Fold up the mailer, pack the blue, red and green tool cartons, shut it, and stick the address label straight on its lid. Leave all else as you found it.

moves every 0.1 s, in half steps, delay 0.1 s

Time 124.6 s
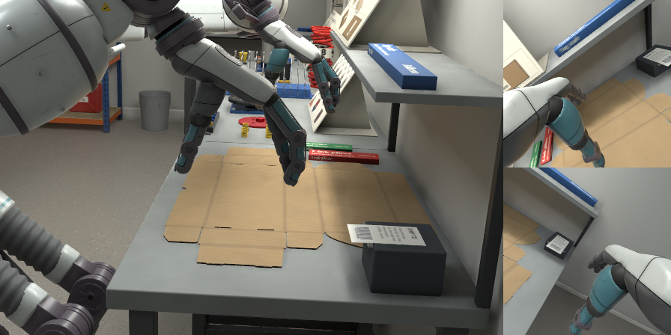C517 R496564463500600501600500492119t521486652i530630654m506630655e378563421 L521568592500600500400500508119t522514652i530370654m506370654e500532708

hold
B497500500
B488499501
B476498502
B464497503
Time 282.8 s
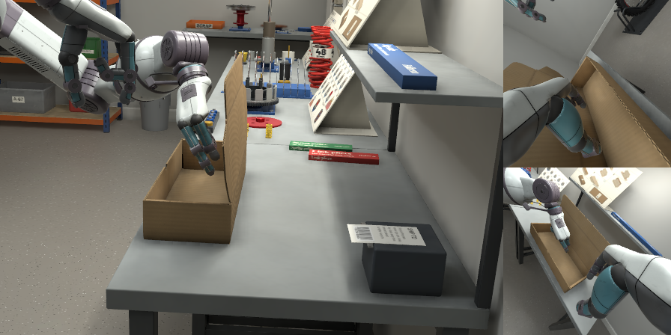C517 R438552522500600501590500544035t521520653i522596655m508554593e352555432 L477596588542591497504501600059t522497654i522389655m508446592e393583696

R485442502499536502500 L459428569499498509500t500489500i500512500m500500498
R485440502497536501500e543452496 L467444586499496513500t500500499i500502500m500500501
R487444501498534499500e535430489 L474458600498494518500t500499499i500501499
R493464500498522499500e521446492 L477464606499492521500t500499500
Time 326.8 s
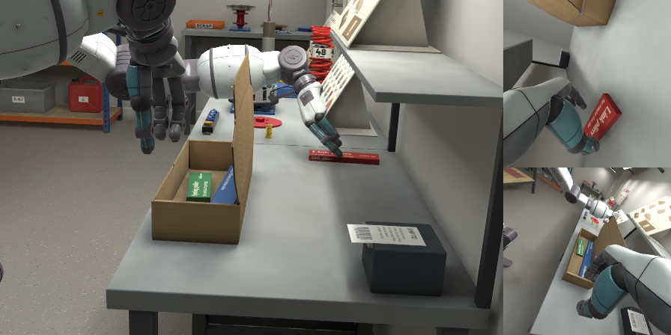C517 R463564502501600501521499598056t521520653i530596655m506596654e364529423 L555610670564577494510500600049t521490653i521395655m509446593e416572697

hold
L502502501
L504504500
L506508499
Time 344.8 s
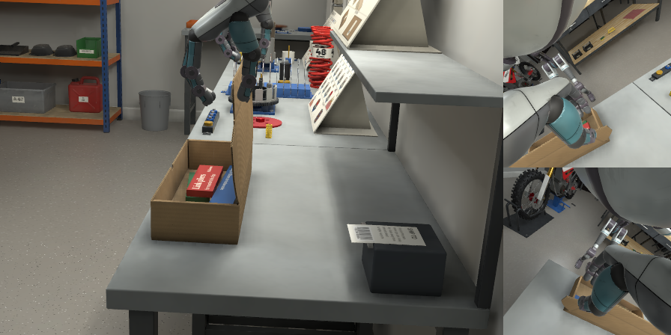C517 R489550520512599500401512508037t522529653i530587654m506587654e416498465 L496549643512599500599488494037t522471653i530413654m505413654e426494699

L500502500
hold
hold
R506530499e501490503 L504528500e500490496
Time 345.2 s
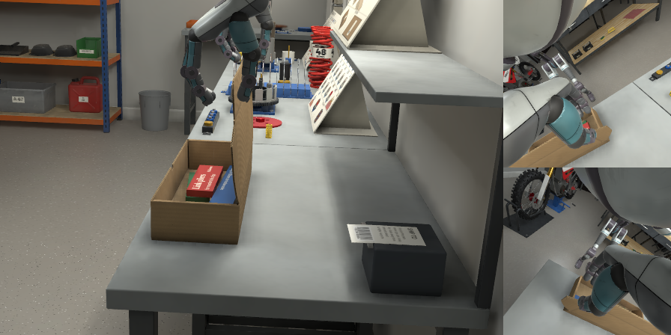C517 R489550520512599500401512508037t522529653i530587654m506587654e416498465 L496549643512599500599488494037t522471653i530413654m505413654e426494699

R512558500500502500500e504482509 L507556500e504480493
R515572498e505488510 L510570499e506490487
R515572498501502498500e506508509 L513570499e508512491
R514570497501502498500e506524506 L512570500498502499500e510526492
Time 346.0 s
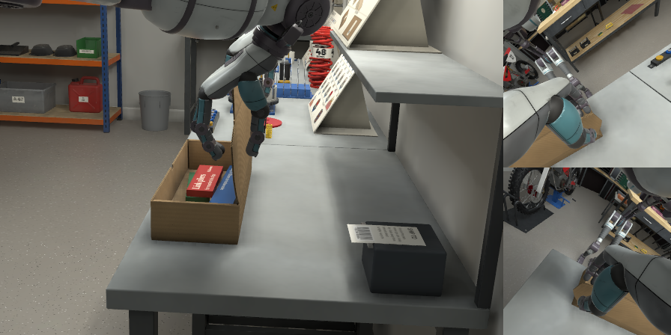C517 R493573519512599500401512510037t522529653i530587654m506587654e418501469 L499572643512599499599488493037t522471653i530413654m505413654e428497695

Rt500501500m500499500 Lt500499500i500501500m500501500
Rt500504500i500496500m500495500 L500500500t500496500i500505500m500504500
Lm500504500
Rt500504500m500495500 Lt500496500i500505500m500504500
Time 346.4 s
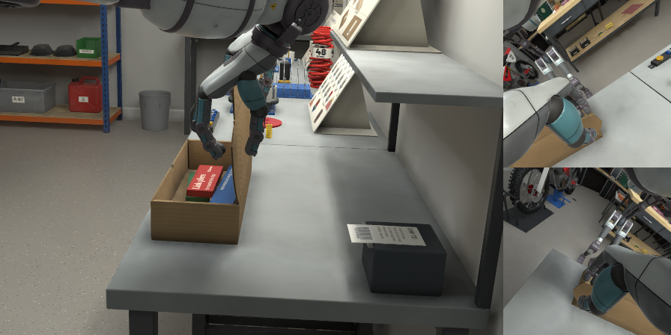C517 R493572519513599500401513510033t522531653i530585654m506584654e418501469 L499571643512599499599488493033t522469653i530416655m505415654e428497695

Rt500503500i500496500m500495500 Lt500497500i500505500m500504500
Rt500503500m500495500 Lt500497500i500505500m500504500
Rt500503500i500496500m500495500 Lt499497500i500505500m500505500
Rt499503500i500496500m500495500 Lt499497500i500505500m500504500
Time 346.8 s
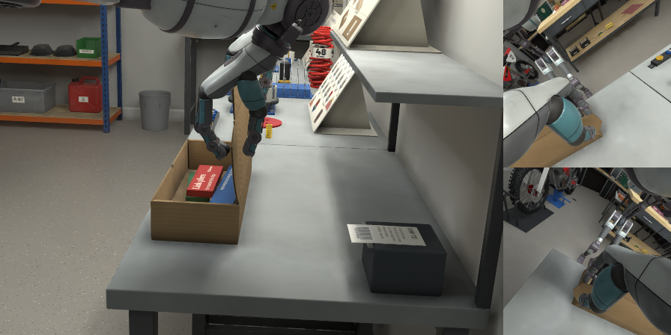C517 R493572519513599500401513510023t522535653i530580654m506577654e418501468 L499571643512599499599488493023t522465653i530422655m506420654e428497695

Rt499503500i500496500m500495500 Lt500497500i500505500m500505500
Rt500503500i500496500m500495500 Lt500497500i500505500m500505500
Rt500503500i500496500m500495500 Lt500496500i500505500m500505500
Rt500504500i500496500m500495500 Lt500496500i500499500m500505500
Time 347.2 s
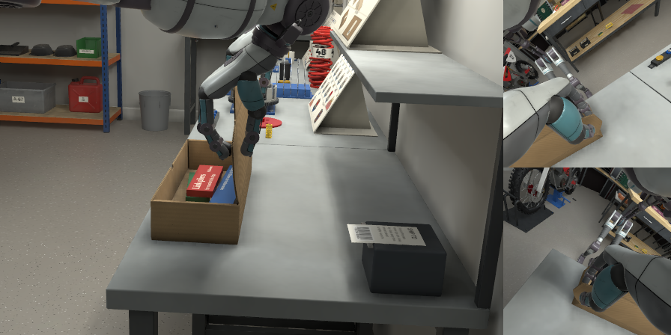C517 R493572519513599500401513510013t521539653i530575654m506571655e418501468 L499571643512599499599488493012t521461653i530429655m506427654e428497695

Ri500496500m500495500 Lt500496500i500498500m500505500
Rt500504500i500496500m500500499 Lt500496500m500505500
Rt500504500i500496500 Lt500496500m500505500
Rt500504500i500496500m500502500 Lt500496500m501500500
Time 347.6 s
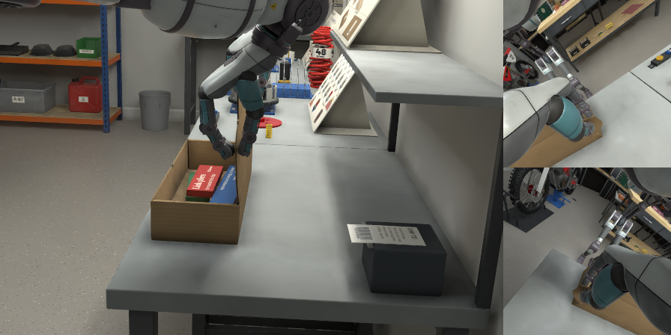C517 R493572519513599500401513510005t522544653i530570654m506568654e418501468 L499571643512599499599488493005t522456653i530427655m505432655e428497695

Rt500504500i500495500 Lt500496501m500499500
Rt500499500i500499500 Lt500495499i500505499m500503499
Rt501512496i500493497m500496498 Lt502483493i500514495m500510496
Rt503526489i499484492m501491495 Lt504471486i499521491m501514493
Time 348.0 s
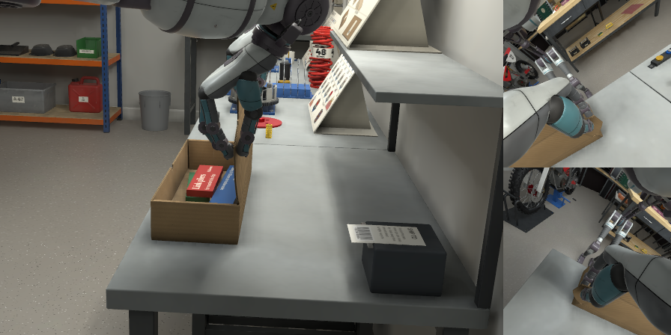C517 R493572519513599500401513510002t522545653i530567655m506569655e418501468 L499571643512599499599488493001t522452653i530430654m505432655e428497695

Rt505535483i499478489m501489494 Lt504468484i499520491m501515492
Rt504533484 Lt504467484m502515492
Lt504468485m502515493
Rt504532485m500490495
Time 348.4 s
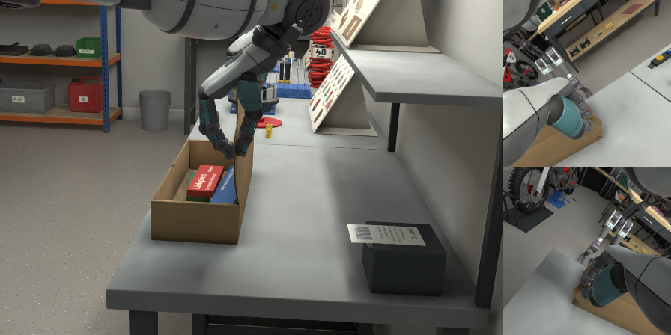C517 R493572519512599500401512510000t522549652i529566654m506567653e418501469 L499571643512599499599488493000t522450652i529433653m506434654e428497695

Li500519491
hold
hold
hold
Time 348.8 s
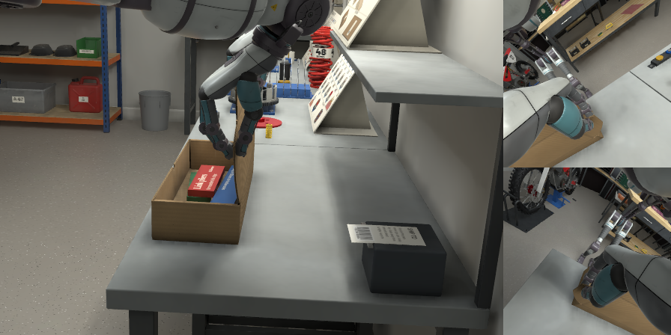C517 R493572519512599500401512510000t521549652i529566654m506567653e418501469 L499571643512599499599488493000t523451652i532433653m506434655e428497695

hold
L501496503
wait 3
R493500500501516498500 L493498500499484497500
R485500502502532497500 L486500500498468496500
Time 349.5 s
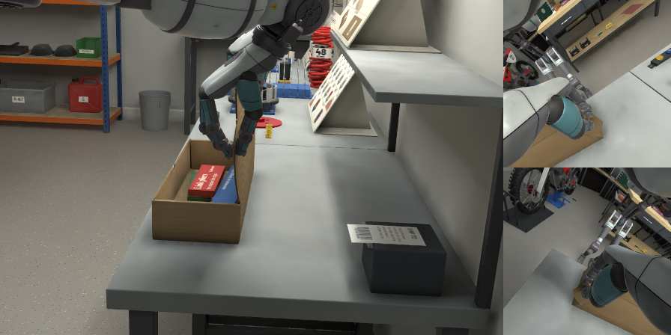C517 R493572519512599500401512510000t521549652i529566654m506567653e418501469 L499571643512599499599488493000t523451652i532434653m506434655e428497695

R480500502503540495500 L479500499496460495500
R482500503505540496500e471502460 L479500499493460496500e474500540
R483500504505540496500e471500463 L481500497493460496500e473498542
R484500506505540496500e470500462 L483500496495460497500e473500539
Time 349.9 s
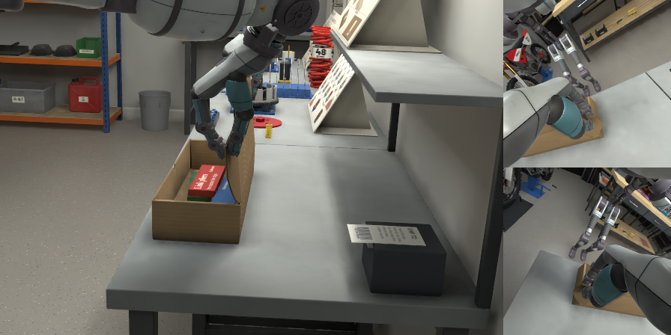C517 R490573520515599498407515534000t521549652i529565654m506568653e413502462 L496572643515599500597485518000t523451652i532434653m506434655e424498702

R483502508505540496500e467504462 L483502494495460497500e473504542
R485500509505540496500e469502463 L483500494496460495500e469502542
R486500510505540496500 L484500492495458497500t504467484m501516491e474504538
R488500511503538495500 L485500490495458497500e472500537
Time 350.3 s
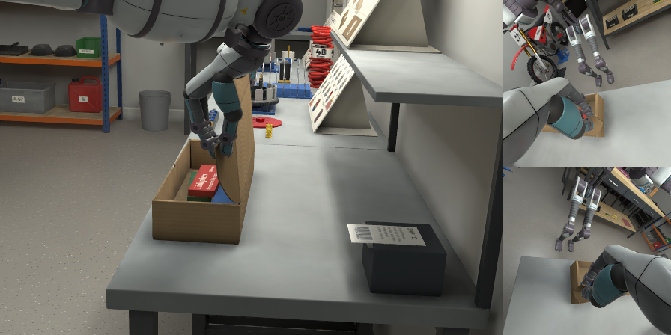C517 R487573521517598496421516559000t521549652i529565653m506568653e407502455 L493572642518598502588483545000t522451652i532434653m506434655e419498710

R488500511503538495500 L485500490495460497500e473500535
R488500511505540496500 L487500491494462494500e468500539
R487500513505540496500 L488502490494460494500e469504537
R490498512503538495500 L489500488495460497500e473498531
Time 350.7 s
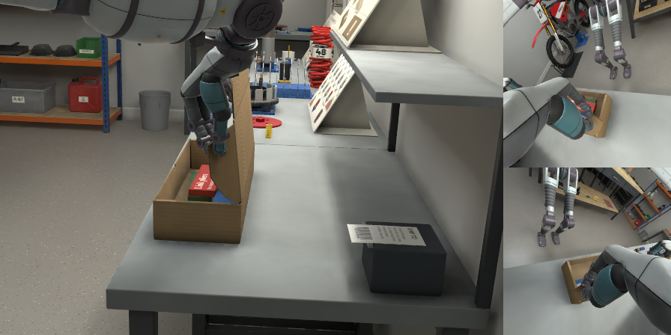C517 R484574523518598493441517579000t521549652i529565653m506568653e402502449 L490572640519598505571483569000t523451652i532434653m502435654e414498717

R491498513503538495500 L489500488495460497500
R493500515505540496500 L490500486495460497500
R495500516505540496500t506532485m501488494 L490500486495460497500
R495500516505538496500e477492481 L491500485495460497500t503467484m505516491e472494525
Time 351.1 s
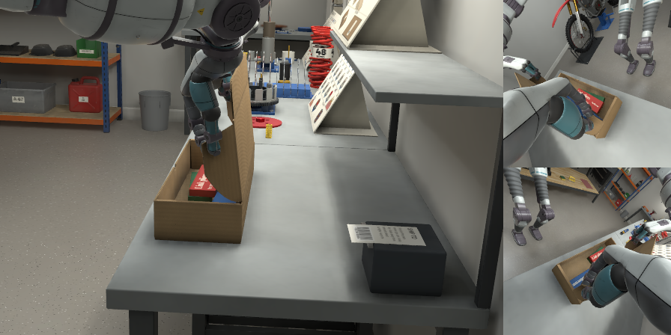C517 R482574527518598490469516594000t521549652i529565653m506568653e395503443 L487573637519598508544484588000t523451652i532434653m502435654e408498724

R495500516502538497500e479488484 L492500486496460495500e480490520
R496498514502540497500e481488485 L494500484496462495500e478488519
R498498515504540498500e483492486 L495500485495462497500e481490514
R499498513505538496500e485488490 L496500483495460497500
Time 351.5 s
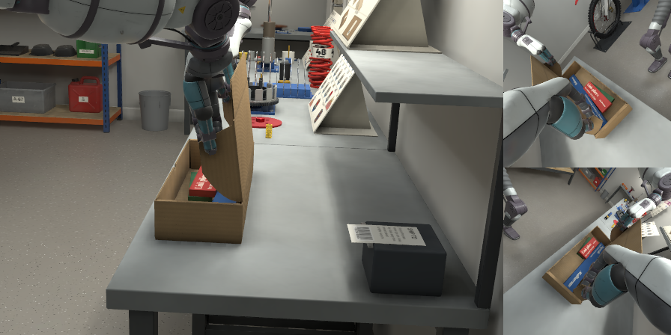C517 R482574529517598487493515599000t521549652i529565653m506568653e392501441 L486573635519598511520485597000t523452652i532434653m503435654e405496727

R494502513504532493500 L496500483496462495500e486490515
R489506510502526489500 L492502486495466492500e484496514
R478518505499516483500 L480516494497480486500e472502525
R475516503499506476500e461498473 L477514499498492477500
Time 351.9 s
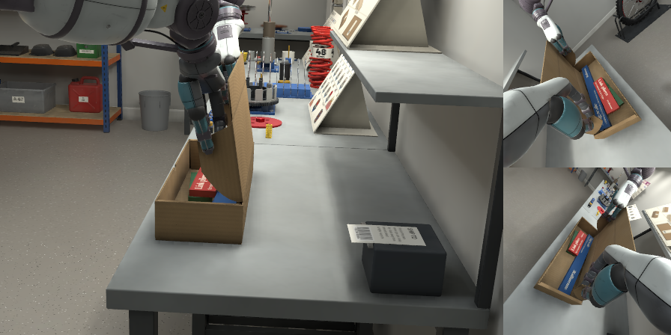C517 R480575532517597485517512598000t521549652i529565653m506568653e388500438 L485574632517598513493488599000t523452652i532434653m503435654e402494729

R466524502498500473500e458500473 L467522503498500473500
R468526501497500475500e461510475 L467524503499500471500
R473526502497500475500e463512476 L472526503500500474500
R472534499498500477500 L471534501499500476500t502466483m504517490
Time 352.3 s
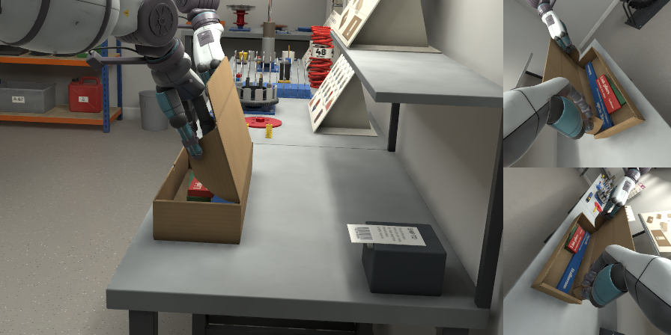C517 R476578533534593484522508597000t521549652i529565653m506568653e380500433 L480576632534593512488491599000t523452652i532434653m503435654e394494736

R478532498497500479500 L477532502500500478500
R479532499497500479500 L479534503500500478500m502515491
R482534498498500480500 L480536502500500481500t501466484m499512494
R485536498497500482500 L482538503500500481500m497510495e480530513
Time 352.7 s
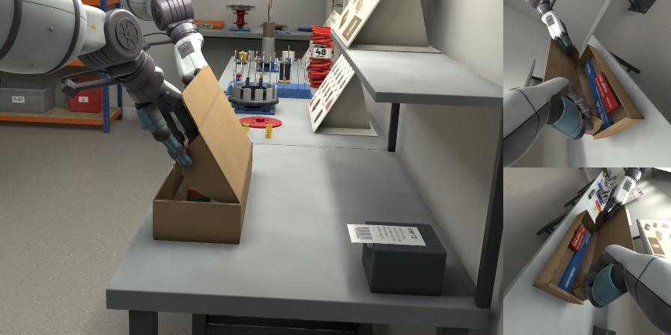C517 R471583533549586484523506597000t521549652i529565653m506568653e374505429 L475581632550586511487494599000t523452652i532434653m510436653e387500741

R487538499497500482500 L485538502499500483500
R488538497496500483500 L487540501499500483500m500513494
R489540495498500485500 L489540502501500484500
R493534496497502486500 L494536501501498487500
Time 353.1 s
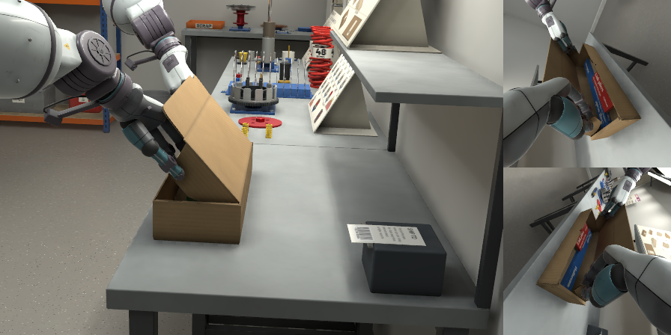C517 R467588533561578483523503597000t521549652i529565653m506567652e369511426 L471587632562578510487497599000t522452652i532435653m507436653e382507745

R493534496499502487500 L497536501500498488500t503465483m499512494
R496534495498502489500 L497536501499500490500
R496534495499502490500 L499538502501500491500
R498530496498502492500 L501534503502498494500
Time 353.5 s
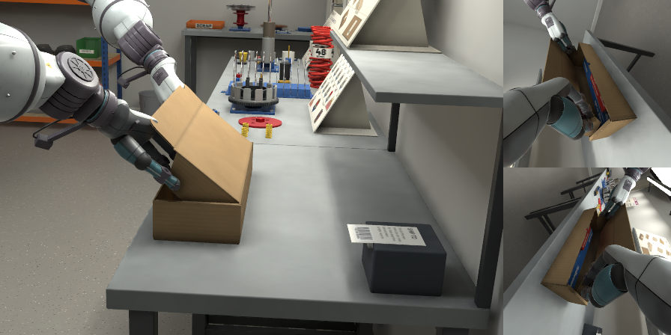C517 R466593533569570483523501597000t521549652i529565653m506568652e365518425 L470591632571570510487499599000t522452652i532435653m507436653e378515747

R500524496 L503526502
L506518502501498503500
Lt505465484m501513494
hold
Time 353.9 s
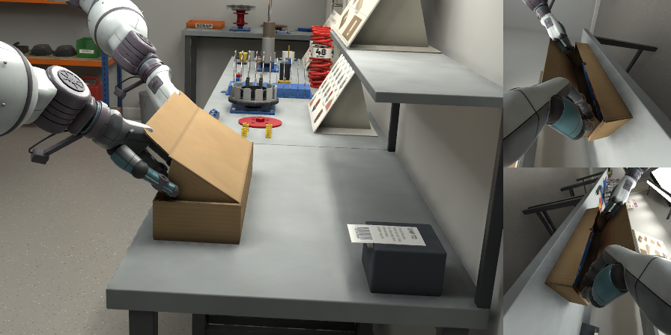C517 R465595533573567483523500597000t521548652i529565653m506568652e364522425 L469594632575565510487500599000t521452652i532435653m506436653e376520747

hold
Lt505464483m499511495
hold
hold
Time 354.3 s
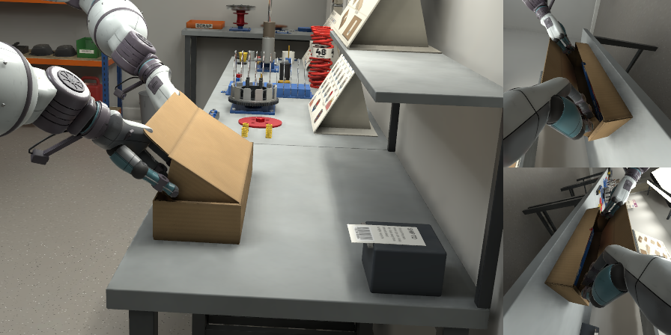C517 R465596533573566483523500597000t521548652i529565653m506567652e364522425 L469594632575565510487500599000t521452652i532435653m507436653e376520747

R503502499500500500500 L503502499500500500500t506464483m500512494
hold
hold
Lm502513493
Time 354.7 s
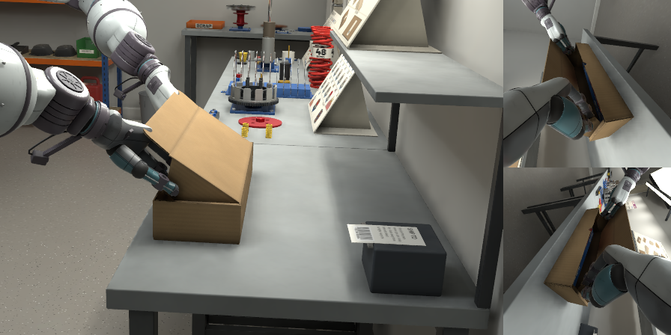C517 R465595534574566484522500597000t521548652i529565653m506567652e363522425 L469594632576564509488500599000t521452652i532435653m505436653e375520748

R500502500500500500500 L500500500500500500500
hold
R501502498 Lm500512494
L501504498
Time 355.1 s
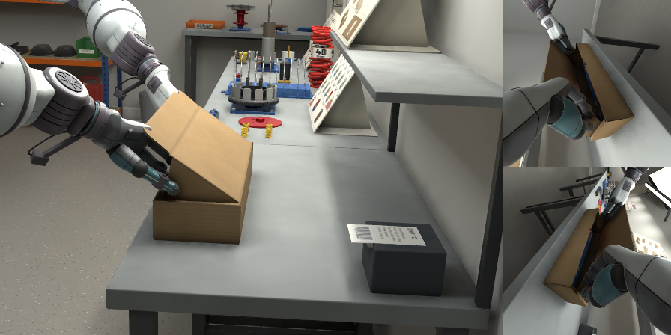C517 R465595534574565484522499598000t521548652i529565653m506567652e363522424 L469593632577563509488501599000t522452652i532435653m508436653e374520748

R501504498m501490496
Rt503517494i500489496m500495498 Lt503481493i498509496m499506497
Rt500501500i500499500m499500500 Lt499500500i500501500m500501500
Rt500499500i500501500m500501500 Lt500501500i500499500m500499500
L502504501
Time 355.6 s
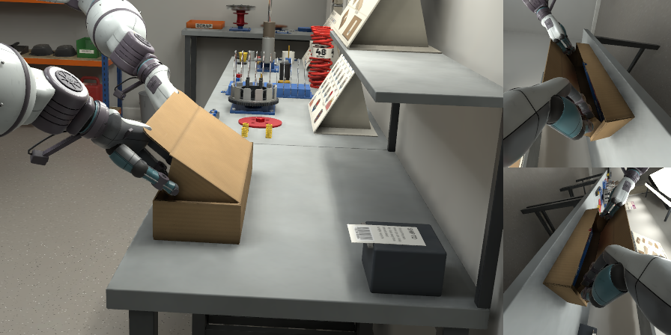C517 R465595534574565484522499598000t521546653i529565654m505568653e363522425 L469593632577563509488501599000t521455653i532434653m507435654e374520748

Rt501501499i500501499m500501499 Lt501499499i500498500m500499500
Rt501501499i500502500m500501500 Lt501499499m500498500
Rt501497499i500506500m500505500 Lt501503499i501495500m501494500
Rt501493500i500510501m500509501 Lt501506500i500491501m500488500
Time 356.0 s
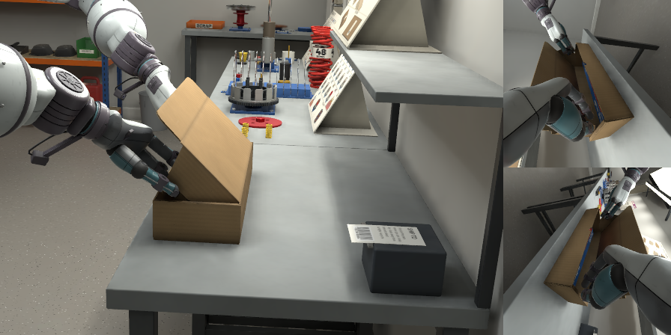C517 R465595534574566484522499598002t521545652i529567653m506569653e363522425 L469594632576564509488501599002t521456652i532432653m508433654e375520748

Rt501493501m500507501 Li498491502m499490501
Rt500496501i500506501m500504501 Lm498495501
R492494502500502504500t500496501i500505501m500504501 L494494498500498507500t500503501i498496501m498497501
R473482504t500494501i500507501m500507501 L479486496501496510500t500506501i499494500m499494500
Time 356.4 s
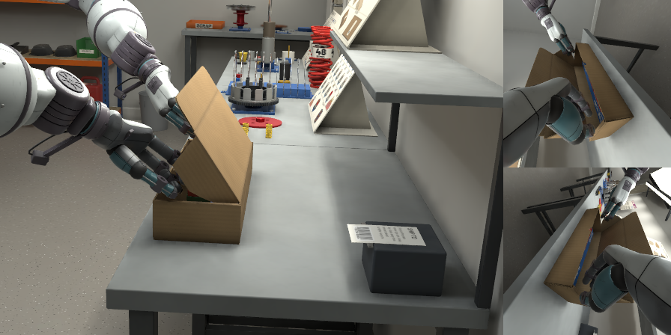C517 R465595534573566483522500597019t521538653i529577654m506577654e363522425 L469594632576564509487500599018t522462653i531423655m507422655e375520748

R464472489500502507500t500496500i500504500m500504500 L469478508501498510500t500503501i500497500m500497500
R465470461501502510500t500495500i500505500m500505500 L469472530502500508500t500505500i500495500m500495500
R477472431500500514500t500498500i500501500m500501500 L481472559500500512500t500501500i500499500m500499500
R487478409500500519500t500496500i500504500m500504500 L495478582499500516500t500504500i500496500m500496500
